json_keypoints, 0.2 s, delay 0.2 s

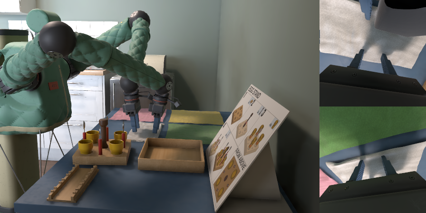R 741 -169 18, -13 -1 -99, 9 -100 0, 50. L 648 -178 19, 14 1 -99, 9 -100 0, 50. Base. Camera 1048 -1465 419, -21 95 -22, 97 22 2
{"right": {"points": [756.7, -167.6, 137.4, 737.7, -134.1, 18.5, 743.8, -203.8, 18.4]}, "left": {"points": [631.7, -178.8, 137.6, 651.1, -212.4, 18.7, 644.8, -142.7, 18.6]}, "base": [0.0, 0.0, 0.000]}

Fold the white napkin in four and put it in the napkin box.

{"right": {"points": [756.5, -167.4, 130.9, 737.3, -133.9, 12.0, 743.5, -203.6, 11.9]}, "left": {"points": [632.2, -177.8, 131.8, 651.6, -211.3, 13.0, 645.3, -141.6, 12.9]}}
